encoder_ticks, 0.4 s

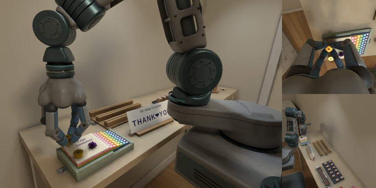R joints -37 -22 12 120 0 47 -164, 357 382 873, 0 0 -100, -72 -69 0, 16, tips 0 -17 157, 17 0 157, 0 18 157, -18 0 157. Torso joints 541. Base. Camera -45 471 1106, 74 -61 -29, -63 -77 4
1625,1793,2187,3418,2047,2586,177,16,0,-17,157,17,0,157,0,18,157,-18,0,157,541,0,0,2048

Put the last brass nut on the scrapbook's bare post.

1628,1796,2194,3418,2039,2579,178,2,0,-7,153,2,0,149,0,0,148,-1,0,148,541,0,0,2048
